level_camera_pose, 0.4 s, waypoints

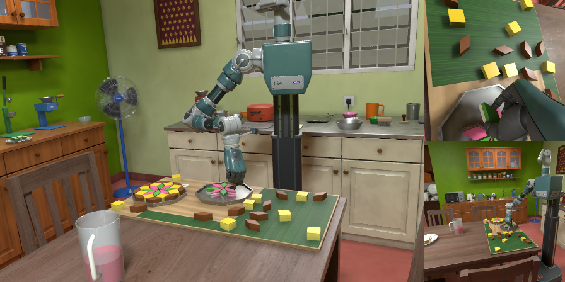R 65 473 1343, -15 88 45, 28 47 -84, 11, tips 15 28 124, 15 64 126, 6 43 71, -10 40 64, -21 39 58. Base. Camera 1302, -1 22 97, 100 6 0
R516618586485588545528547416011t500500500i500500500m500500500r500500500l500500500 B500500500

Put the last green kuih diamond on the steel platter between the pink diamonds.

R516620586485589544528547416007t500502499i500498499m500500501
